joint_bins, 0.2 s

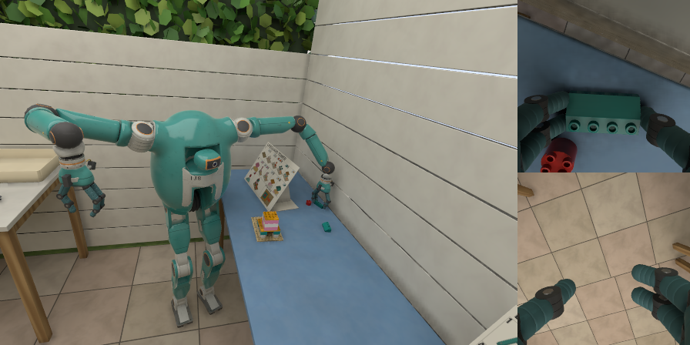R joints 68 109 -52 108 110 -93 -37, 345 -465 332, 0 1 -100, 53 85 0, 50, tips 0 -34 145, 12 33 146, -12 33 146. L joints 48 98 -98 73 -52 41 -30, 247 685 17, 0 0 -100, 100 4 0, 58, tips 0 38 146, 12 -38 147, -12 -38 147. Torso joints 485. Base. Camera 1186 -403 827, -75 50 -42, 52 85 9

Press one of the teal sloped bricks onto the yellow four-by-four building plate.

128 128 128 128 128 128 128 103 128 128 128 128 128 128 128 128 128 133 137 130 137 121 133 129 88 128 127 128 128 130 127 128 130 127 128 128 128 128
